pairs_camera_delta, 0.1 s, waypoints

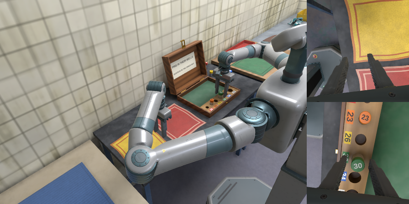R 450 -57 1431, 8 79 60, -66 -41 63, 52. L 34 150 1068, 9 79 61, -67 -41 62, 46. Base. Camera 933, -8 -79 -61

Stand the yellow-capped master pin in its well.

R: position x=+0 y=-1 z=-2 rotation rx=+0.2 ry=-0.1 rz=+0.1 | L: position x=+0 y=+0 z=+0 grip=+1 | base forward=+0 left=+0 turn_left=+0.0
